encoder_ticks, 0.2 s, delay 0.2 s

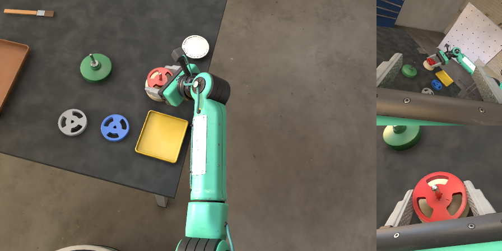R joints 52 4 -34 50 -110 67 -61, 779 26 40, 17 74 -65, 97 -22 0, 74. L joints 4 40 45 111 -70 81 -16, 482 491 349, 69 -72 -7, -64 -65 40, 110. Torso joints 635. Camera 402 -192 856, 33 10 -94, 42 -91 5
2640,2090,1660,2619,800,2815,1354,74,2093,2507,2565,3307,1256,2964,1862,110,635

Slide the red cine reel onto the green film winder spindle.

2651,2096,1673,2663,785,2849,1397,67,2093,2508,2565,3306,1256,2965,1861,110,635
